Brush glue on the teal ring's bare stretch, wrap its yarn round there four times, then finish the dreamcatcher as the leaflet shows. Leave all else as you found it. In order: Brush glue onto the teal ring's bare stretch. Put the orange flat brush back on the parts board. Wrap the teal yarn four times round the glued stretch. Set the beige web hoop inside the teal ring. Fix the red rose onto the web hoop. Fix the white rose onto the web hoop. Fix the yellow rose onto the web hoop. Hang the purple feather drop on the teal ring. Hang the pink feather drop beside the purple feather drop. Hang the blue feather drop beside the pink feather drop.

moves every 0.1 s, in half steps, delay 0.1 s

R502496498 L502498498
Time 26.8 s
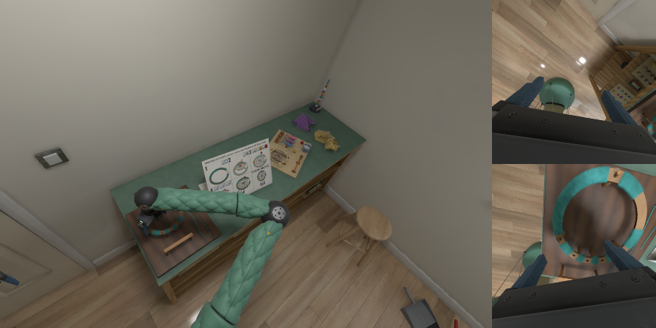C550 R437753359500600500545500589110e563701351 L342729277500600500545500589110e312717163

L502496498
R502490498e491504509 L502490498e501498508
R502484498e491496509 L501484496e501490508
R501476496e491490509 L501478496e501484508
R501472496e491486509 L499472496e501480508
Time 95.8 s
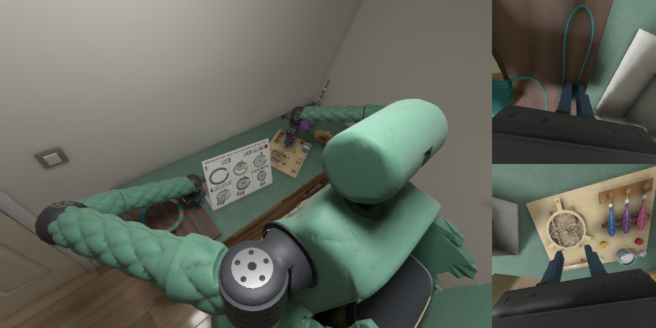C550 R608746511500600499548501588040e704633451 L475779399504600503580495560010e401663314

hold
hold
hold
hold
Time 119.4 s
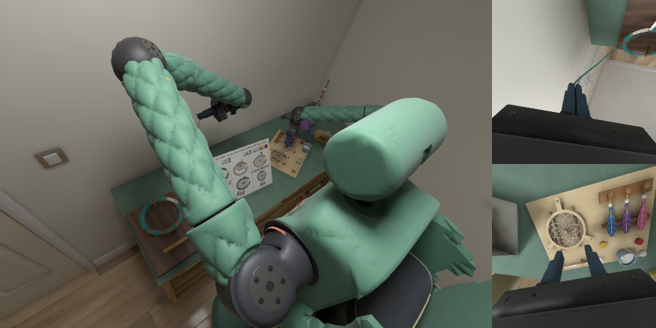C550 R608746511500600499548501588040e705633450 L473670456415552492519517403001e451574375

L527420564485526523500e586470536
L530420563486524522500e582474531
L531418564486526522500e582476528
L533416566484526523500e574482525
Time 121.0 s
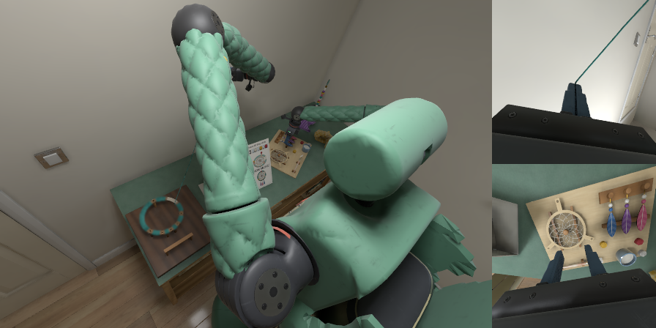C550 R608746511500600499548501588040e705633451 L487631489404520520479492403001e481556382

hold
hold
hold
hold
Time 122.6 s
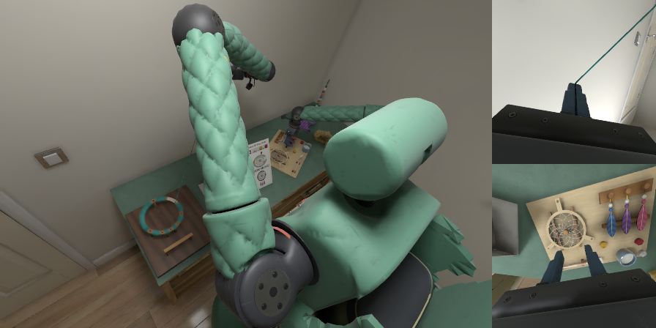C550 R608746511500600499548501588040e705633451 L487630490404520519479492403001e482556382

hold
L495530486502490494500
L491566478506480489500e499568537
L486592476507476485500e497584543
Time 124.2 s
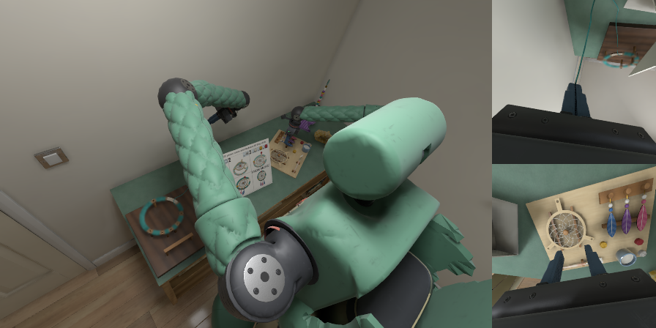C550 R608746511500600499548501588040e705633450 L479701473426557464545502411001e464610393

L471588450502474494500
L466584443501476496500e483578492
L461576439500478497500e481566488
L456572436500478500500e478560483
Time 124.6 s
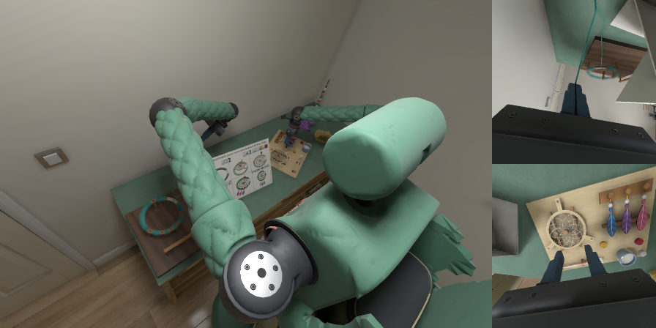C550 R608746511500600499548501588040e705633450 L473722463438562451562500421001e456625389

L454570432498478503500
L454562432496480502500
L454566432496480502500
L451566429498480503500e482558481
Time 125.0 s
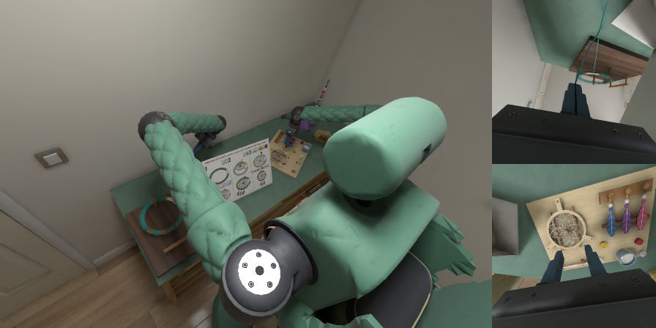C550 R608746511500600499548501588040e705633450 L464737449446560441574499432001e447635383

L454566429496480505500e484554478
L455562430495480504500e485558476
L455562427495478504500e487560477
L457560424494478505500
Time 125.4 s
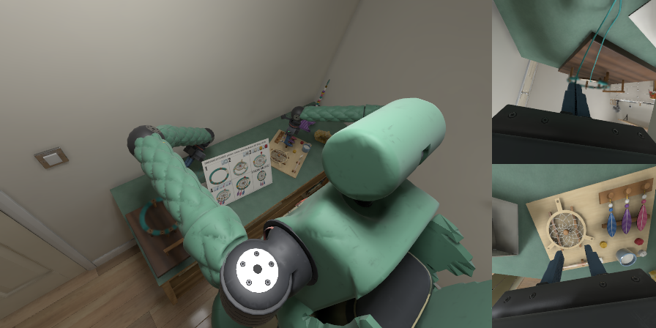C550 R608746511500600499548501588040e705633450 L453752434454557431583500444001e440645376

L459558423492480504500
L460558421489480504500
L461554419489480504500e494558475
L469550418491478505500e494550475
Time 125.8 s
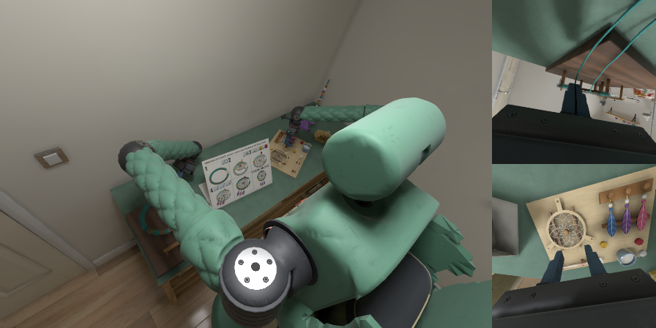C550 R608746511500600499548501588040e705633450 L444766418464550421591499458001e434656368

L481540420491478505500
L495526428492480504500
L506514436494484501500
L511504446497486500500
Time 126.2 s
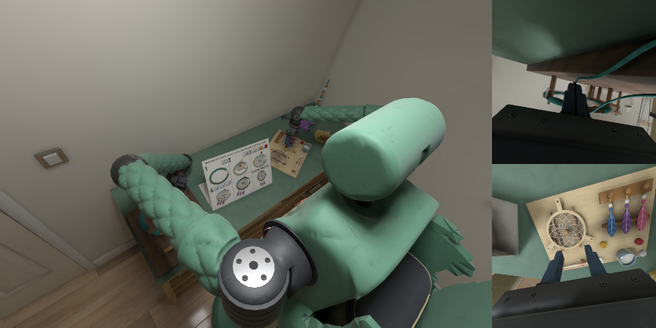C550 R608746511500600499548501588040e705633450 L440775401476543413596500474001e428663360

L513502450497488500500e492512484
L512500451497490500500
L513500457497492500514
L506500472
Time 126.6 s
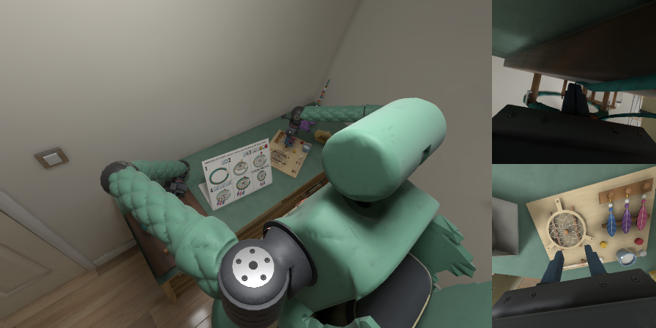C550 R608746511500600499548501588040e705633450 L442776390484541410598500482001e423664353

hold
hold
hold
hold
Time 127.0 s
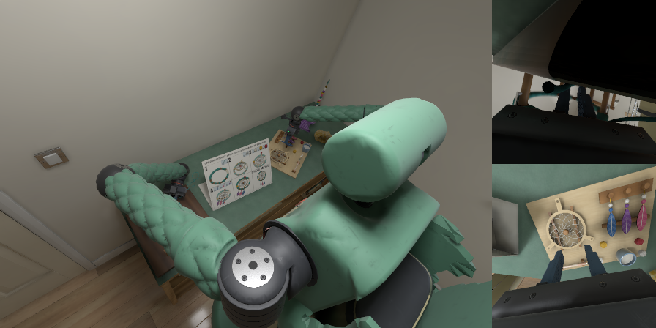C550 R608746511500600499548501588040e705633450 L443777387486540410599500484015e422665351

hold
L505484526504500498500
L510470559508500499500
L514458574513500500500e528482542
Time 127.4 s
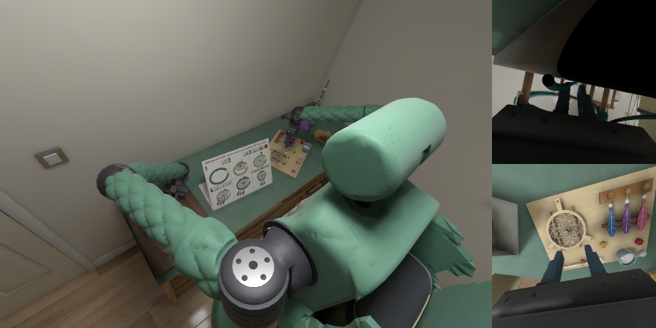C550 R608746511500600499548501588040e705633450 L443776389486541410599500484015e422664352

L513456568518500496500e517474533
L507456546526500495500e491462505
L501462516534500496500e467460477
L497464500536500495500e458456463
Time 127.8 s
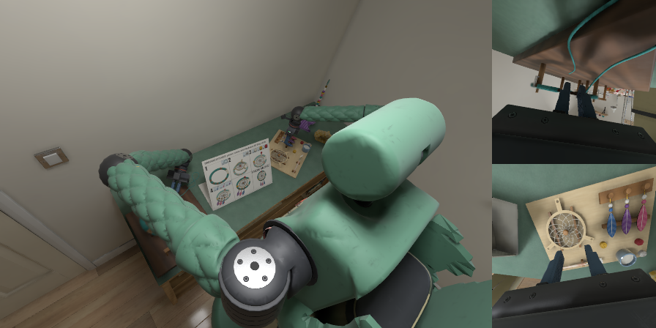C550 R608746511500600499548501588040e705633450 L446767404487554417599500484015e422657355

L498468496536500492500
L499474492536498492500
L497480488538498494500
L497490480538500494500
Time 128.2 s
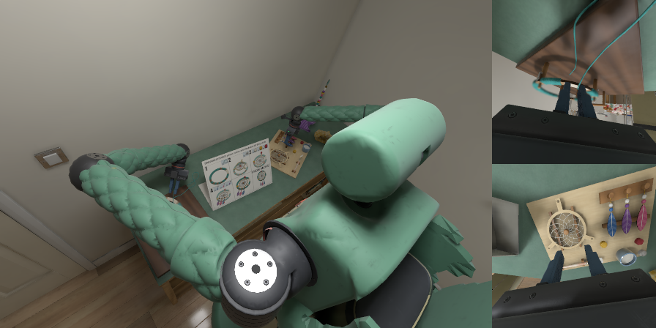C550 R608746511500600499548501588040e705633450 L446761404490575434599500484015e411646343

L497496475535500494500
L496500469535500494500
L496502466538500494500e465490425
L496502466538500494500
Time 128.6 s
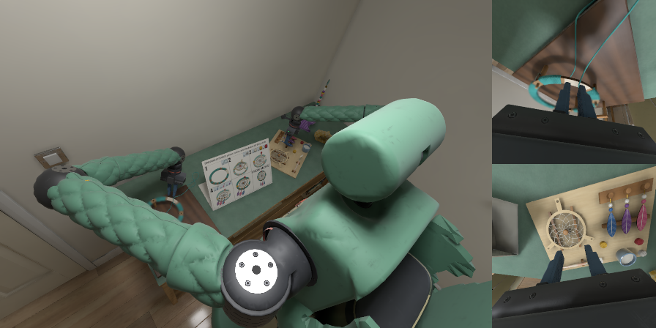C550 R608746511500600499548501588040e705633450 L445760399493590457599500484015e401642326

L494500468535498494500
L494502468536500492500
L495500471535500494500
L497500475529500495500
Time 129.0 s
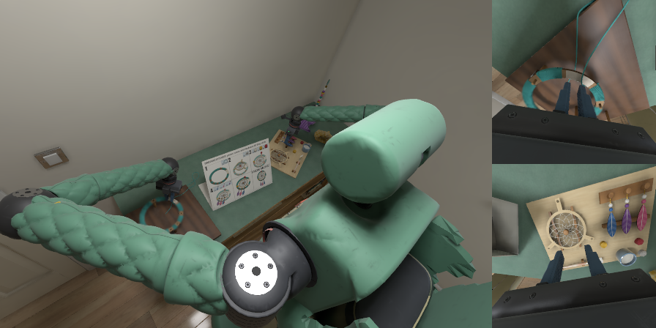C550 R608746511500600499548501588040e705633450 L444760393497599484599500484015e393641306

L497498480521500496500
L499498489511500499500
hold
hold
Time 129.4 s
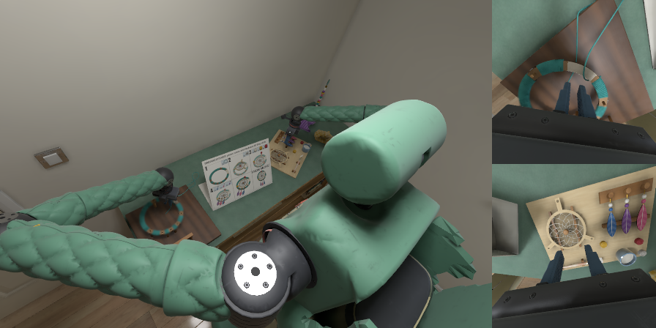C550 R608746511500600499548501588040e705633450 L444761389500600500599500484015e391642293

L500498497
hold
L498506496501510498500
L497516498501520498500
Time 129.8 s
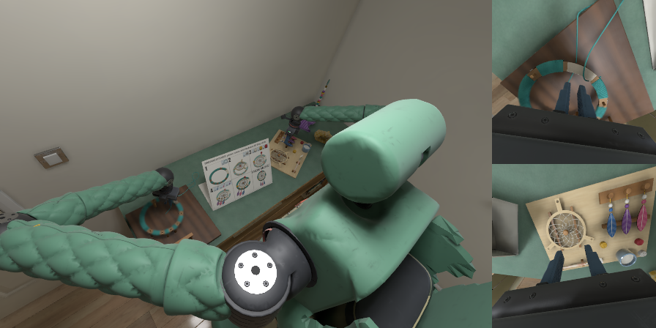C550 R608746511500600499548501588040e705633451 L444761389500600500599500484015e391642293

L497532498500522500500
L497544498500518500500e510520533
L498556499500510500500e512528534
L498556499e512534530
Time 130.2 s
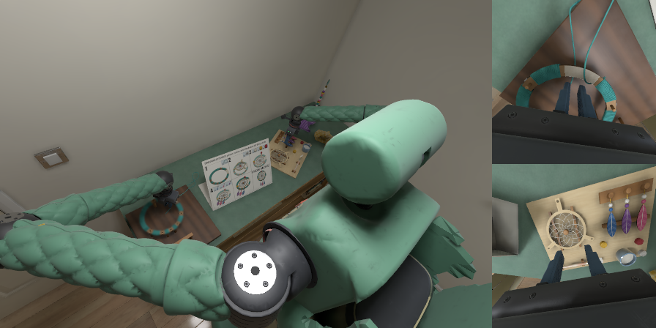C550 R608746511500600499548501588040e705633451 L443768389500600500595500470015e392644295

L501546496
L500526497
L501518496
L501514496
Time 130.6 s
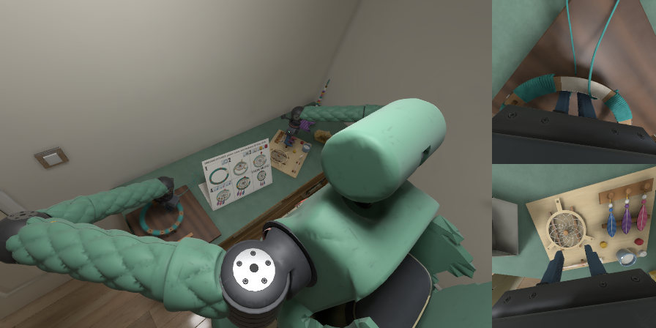C550 R608746511500600499548501588040e705633451 L443778389500600500595500469015e393649298

hold
hold
hold
L500500500500502500497
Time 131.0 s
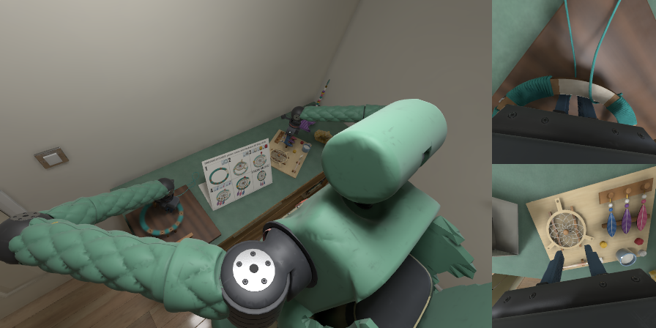C550 R608746511500600499548501588040e705633451 L443780389500600500595500469015e393651298

hold
hold
L500500497500500500497
hold
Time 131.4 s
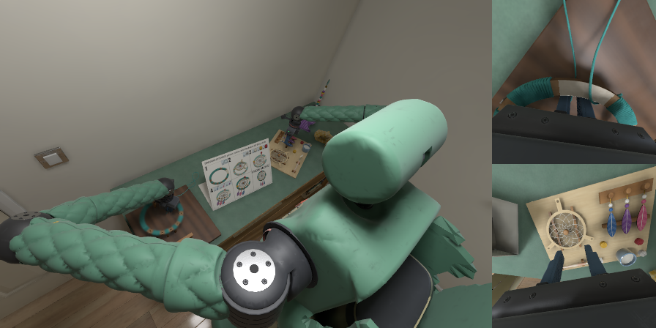C550 R608746511500600499548501588040e704633451 L443780389500600500595500468012e394651299

L501500496500500500497
hold
L500500497500500500497
L500500497
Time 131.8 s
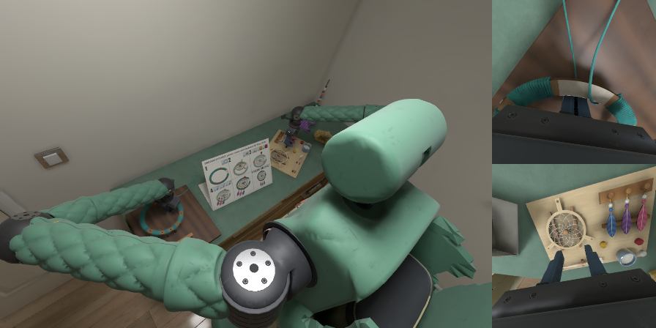C550 R608746511500600499548501588040e705633451 L443780389500600500595500468003e394651299

hold
hold
hold
L500464497
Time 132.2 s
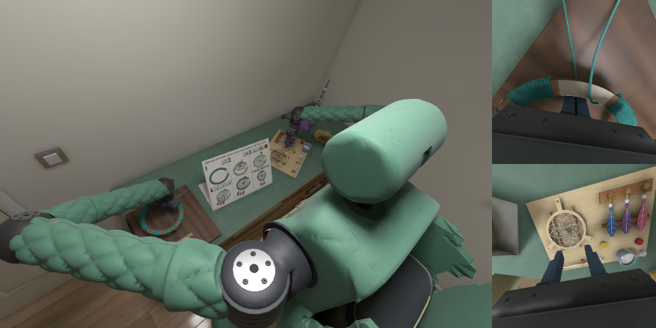C550 R608746511500600499548501588040e705633451 L443780389500600500595500468001e394651299

L500428497e490464490
L498402499e489450489
L503392500e490446493
L510396513495506506500e497446523
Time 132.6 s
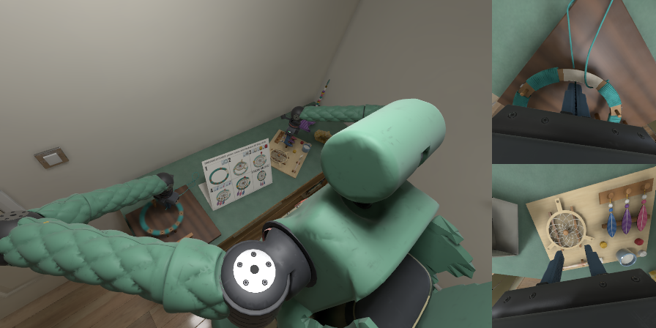C550 R608746511500600499548501588040e705633450 L443767390500600500595500468001e392644295

L518404532491514515500e507448563
L526418548487522520500e520454601
L529432555483524522500e528458615
L529436558482524524500e536456621
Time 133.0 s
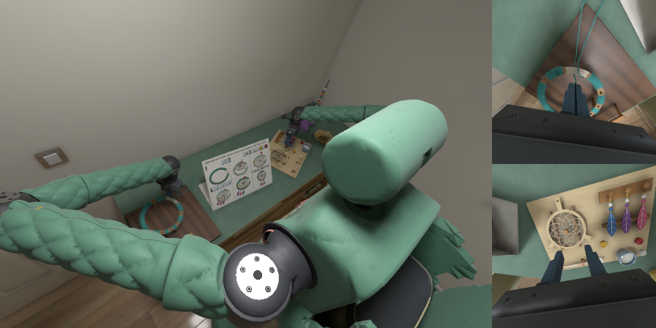C550 R608746511500600499548501588040e705633451 L446746396490599495591507459001e392631305

L529434555483524525500
L530432553485524526500
L530434553483524525500
L530434556483526525500e562454613
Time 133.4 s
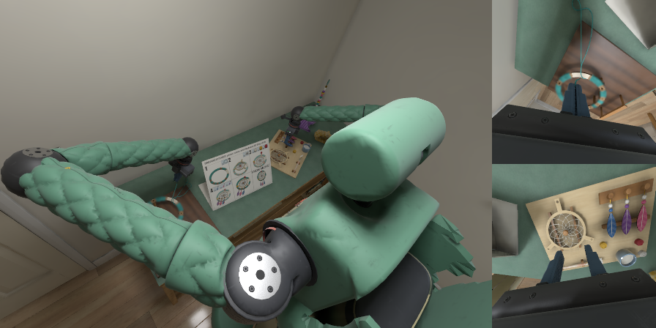C550 R608746511500600499548501588040e705633451 L453733409471595486580516442001e400621328

L530432559483526525500e567452610
L530432559483524525500e570454602
L528432559484524523500
L529434558484524523500
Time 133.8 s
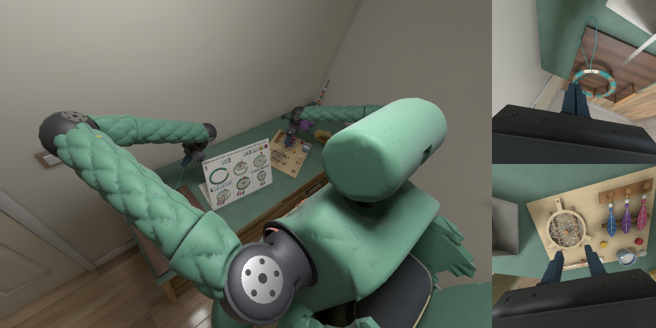C550 R608746511500600499548501588040e705633450 L459719422451585482564521426001e413609349

L529432558484524523500
L529432558485524526500
L530432556485524526500e584460575
L532430560483526525500e589456571
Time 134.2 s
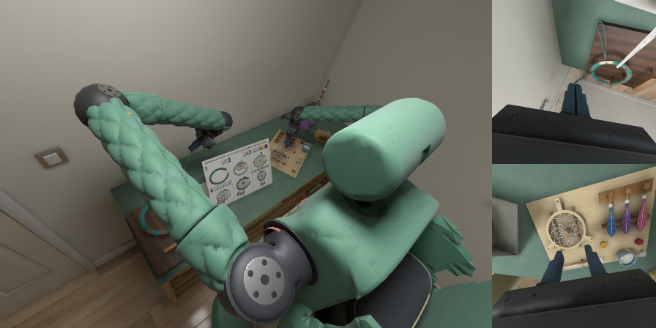C550 R608746511500600499548501588040e705633450 L466705436433573483545521413001e427600365

L531428562485526523500
L532432560484524523500
L532432560486524525500
L532430560486526525500
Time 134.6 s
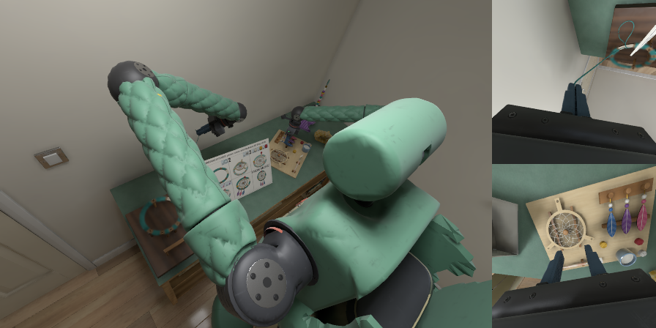C550 R608746511500600499548501588040e705633450 L473690450419557489524516404001e444589377

L530432559485524523500e591466545
L532430560483524525500e594466542
L534428561485526526500
L534430561486526525500
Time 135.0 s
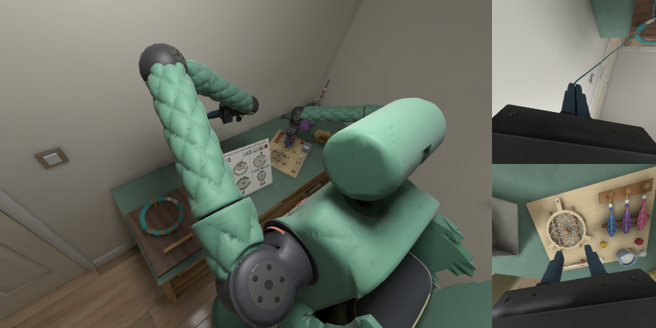C550 R608746511500600499548501588040e705633450 L480675464409541499504506400001e462579385

L534430561484524523500
L534430561484524523500
L532436557486524522500e581482522
L525446547489518517500
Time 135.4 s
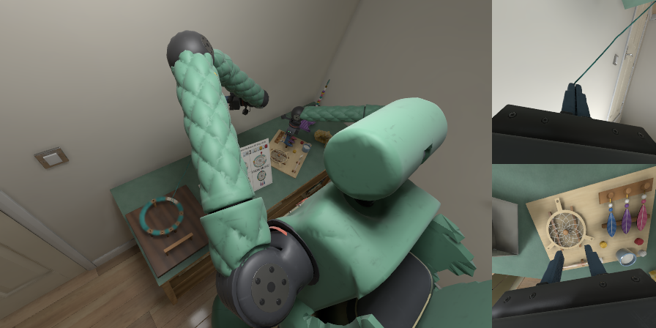C550 R608746511500600499548501588040e705633451 L488661478404524513485493401001e478572389

L523456535493514512500
L514466524
L506474515499502502500
L502484507
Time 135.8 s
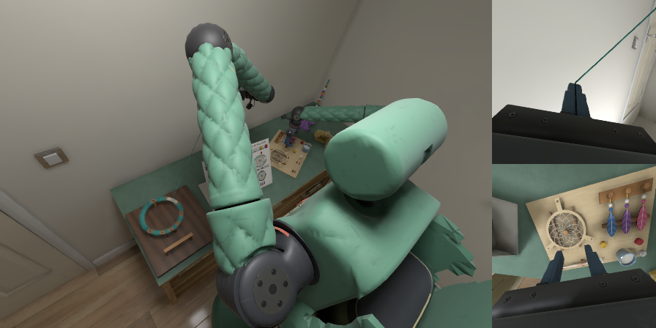C550 R608746511500600499548501588040e705633451 L493651487404516521477485404001e487567390

L502492501502502501500
hold
hold
L500526487505490494500
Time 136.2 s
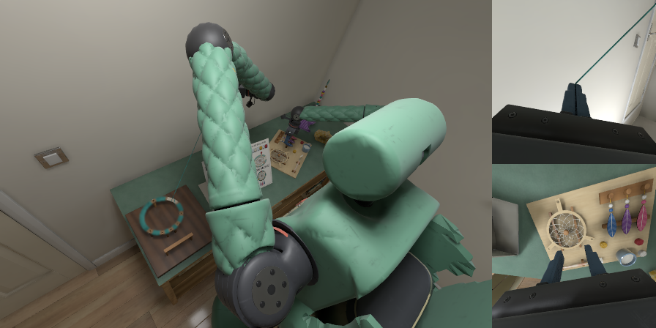C550 R608746511500600499548501588040e705633451 L492650489404516521476485404001e488566390

L494558478507480488500
L488582473508474483500e490586533
L485590471509470482500e490590530
L486594466510468480500e487600530
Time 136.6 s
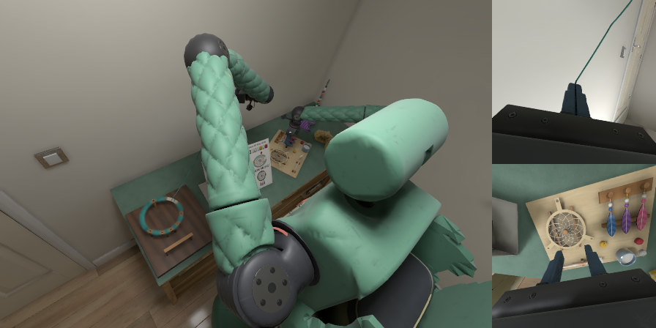C550 R608746511500600499548501588040e705633451 L492661486403523510488490401001e485576393

L488592466510468480500e483602525
L488590466510468480500e483598519
L490592467509468479500e484602518
L492590468507468480500e487596513
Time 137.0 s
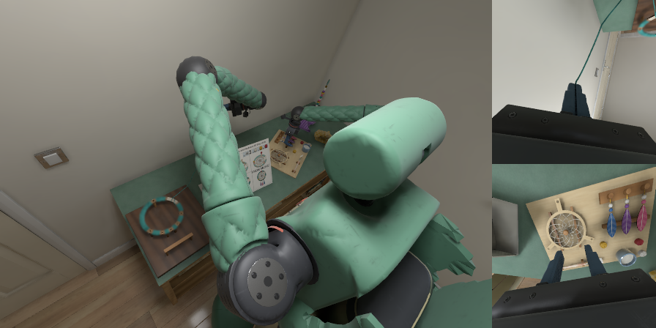C550 R608746511500600499548501588040e705633450 L489682479408537489511498401001e478593396

L492594468510468480500
L489594469510468480500
L487594465509468482500
L479592459508468483500e481590498
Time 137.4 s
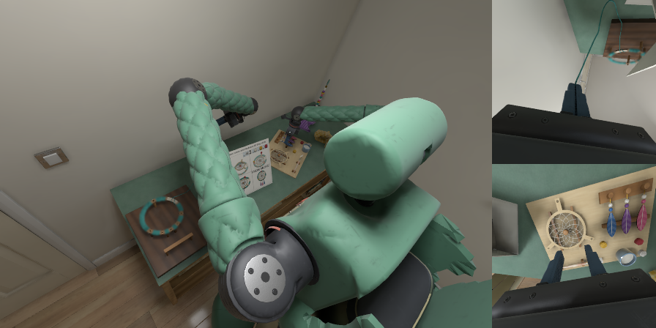C550 R608746511500600499548501588040e705633450 L487703473419551470535501406001e471611396

L472594451507468485500e479586494
L463586446506468489500e474580488
L457582441503470492500e471578482
L449570438500474497500e470570480
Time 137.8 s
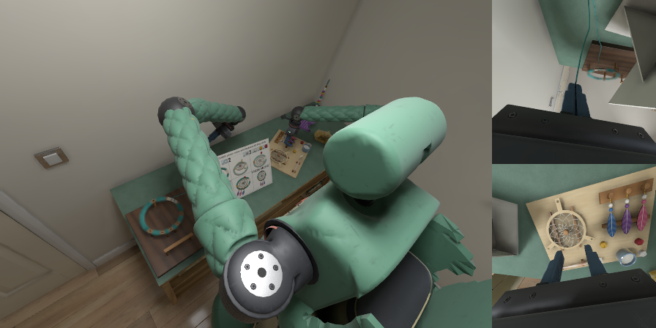C550 R608746511500600499548501588040e705633450 L481724464435561455557500418001e461626392

L444564434499476502500e471560478
L440560431499476502500e468556476
L435558430496478502500e471554475
L437556431495478504500e474554472
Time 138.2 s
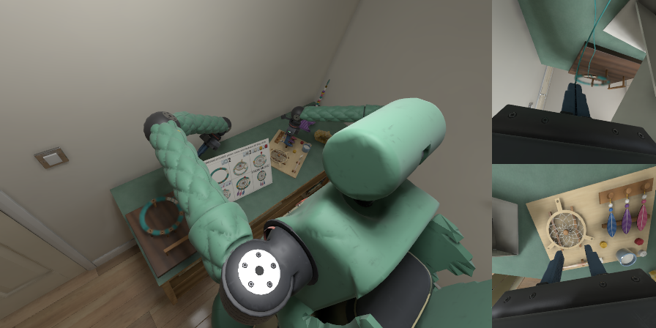C550 R608746511500600499548501588040e705633450 L469739450445561443572500430001e450637385

L437556431496478505500e477552475
L438556430496478505500
L439554428495478504500
L439554425493478502500
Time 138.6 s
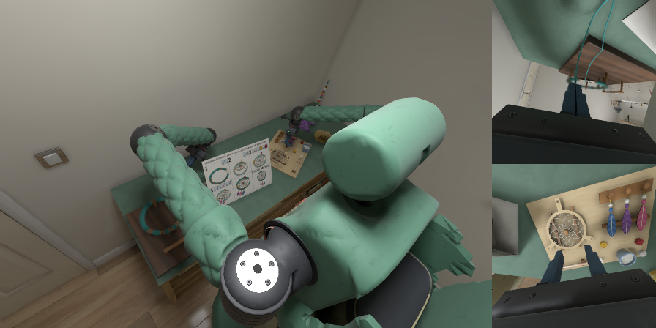C550 R608746511500600499548501588040e705633450 L455752436453557432582500443001e441645377

L439552425492478504500e485554473
L442552425491478505500e491552475
L445552424491476505500e492554474
L450548424492476504500
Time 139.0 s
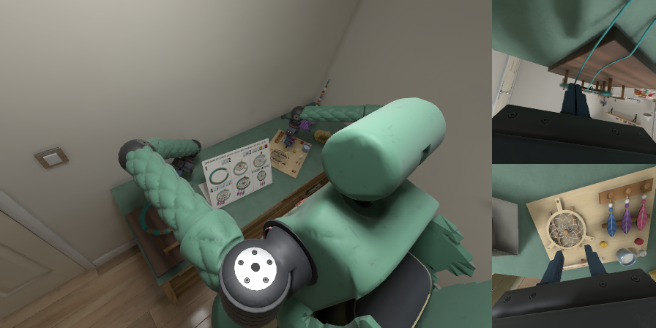C550 R608746511500600499548501588040e705633450 L442765420464551422591500458001e434654368

L457544421490478503500
L483534424490478503500
L509522429493480502500e493534480
L516510437496484502500
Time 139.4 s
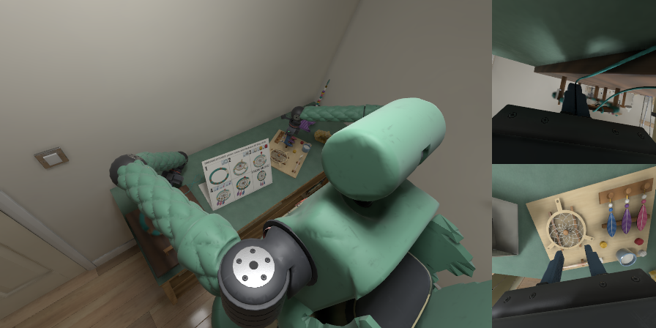C550 R608746511500600499548501588040e705633450 L434775404478544413597499475001e428663359

L517502448496488502500
L517500452497488500500
L517500455498490499514
L509500472498494499500
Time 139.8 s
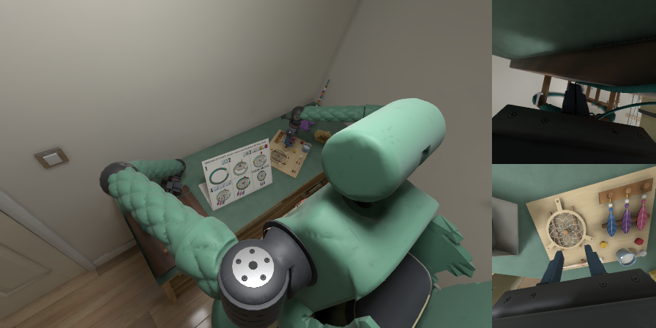C550 R608746511500600499548501588040e705633450 L438776392486541410599500485001e423665352

hold
L500498497
hold
hold
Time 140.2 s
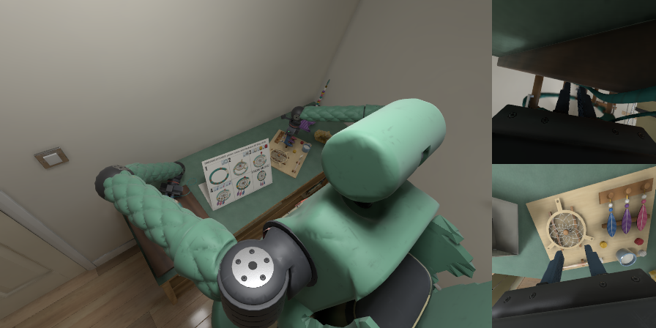C550 R608746511500600499548501588040e705633450 L439777388489541409599500488015e421665350

hold
hold
L504484528503500500500
L508470559507500500500e533492543
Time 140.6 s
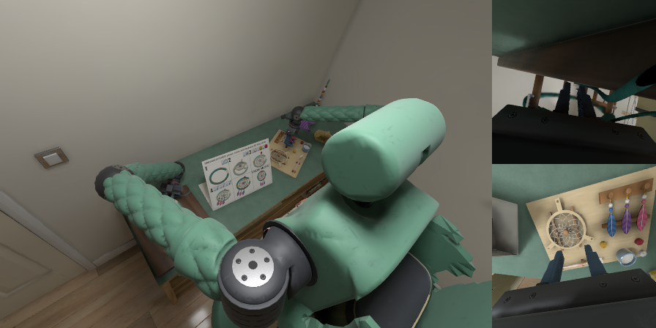C550 R608746511500600499548501588040e705633450 L439777388489541409599500488015e421665350

L510458576513500500500e530480546
L510456569518500499500e519476535
L505456546528500496500
L502460517534500496500
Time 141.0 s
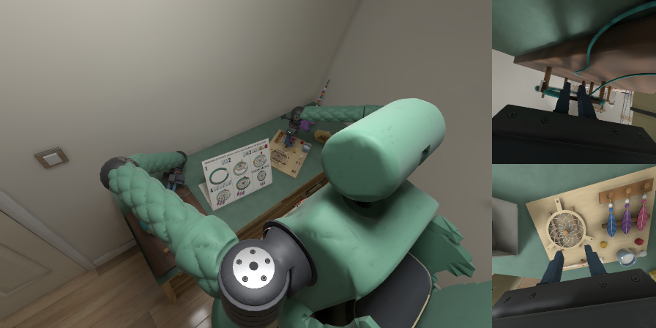C550 R608746511500600499548501588040e705633450 L441769403489549413599500488015e424660356

L497466498536500495500
L498468496536500495500
L498472493536500495500
L500482487538500494500
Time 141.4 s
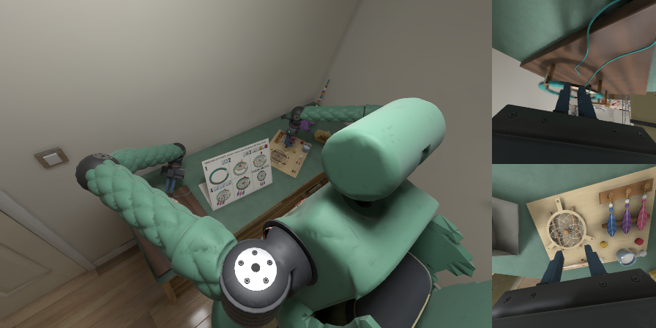C550 R608746511500600499548501588040e705633450 L441762406491570429599500487015e413649346

L497490480538498494500e461480442
L497496475535498494500
L496500469535500494500
L497502465536500495500
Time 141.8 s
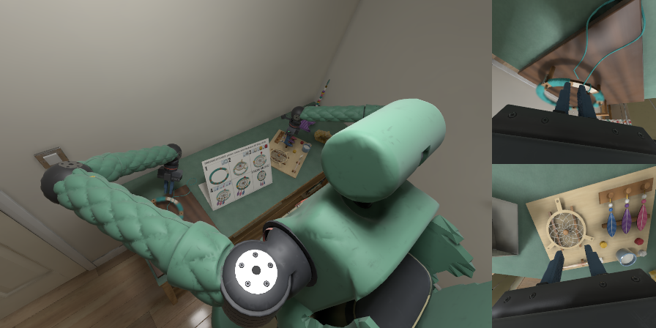C550 R608746511500600499548501588040e705633450 L441760402494587451599500488015e403642331

L496502466536500495500
L496500466536500495500
L497500468536500495500
L498500470536500495500
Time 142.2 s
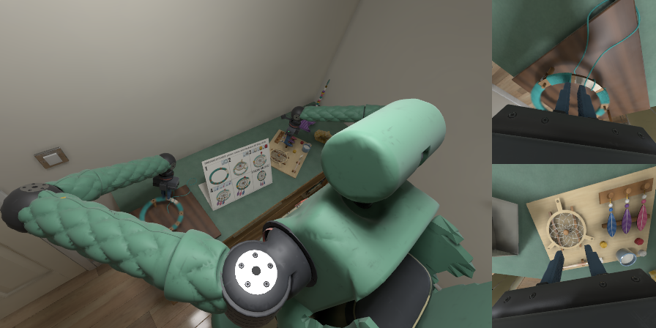C550 R608746511500600499548501588040e705633450 L440760396497597477599500487015e395641310

L498498476529500495500
L497498480521500496500e491500455
L499500489511500499500e496498482
hold
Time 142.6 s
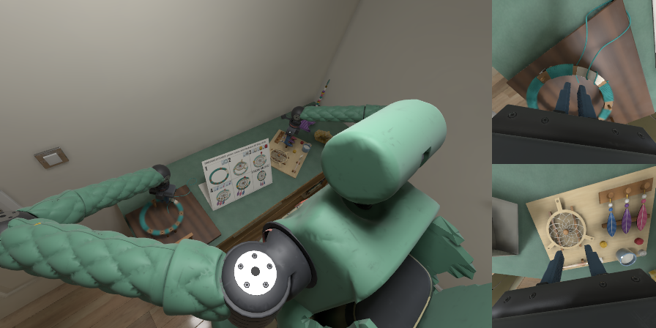C550 R608746511500600499548501588040e705633450 L439760391500600498599500487015e391641294

hold
hold
L499498494500488500500
L500502493500478500500
